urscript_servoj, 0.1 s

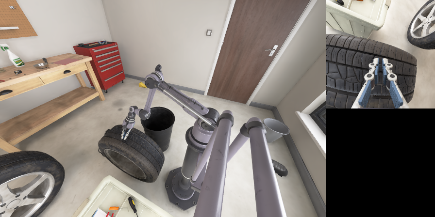R joints 5 67 161 31 82 66, 522 81 689, 17 50 -85, 93 21 31, 8. Camera 37 403 1396, 33 -69 -64, -90 -43 0
servoj([0.0797, 1.1694, 2.8037, 0.5462, 1.4378, 1.1557])
rq_move(236)

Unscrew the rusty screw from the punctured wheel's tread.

servoj([0.0767, 1.1710, 2.8117, 0.5458, 1.4360, 1.1586])
rq_move(233)
